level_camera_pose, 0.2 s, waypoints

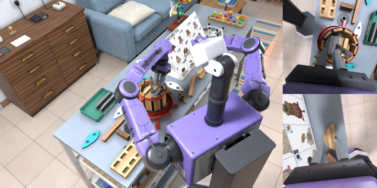R 285 1114 1265, 15 97 19, 79 0 -61, 34. L 4 965 976, -14 97 -19, -80 0 60, 24. Base. Camera 1206, -7 73 68, 100 10 0
R571779566515597519579500439034 L501741494486597481420500560024 B500500500

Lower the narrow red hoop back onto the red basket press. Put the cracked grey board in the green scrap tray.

R571782566514597519579501439034 L500743495
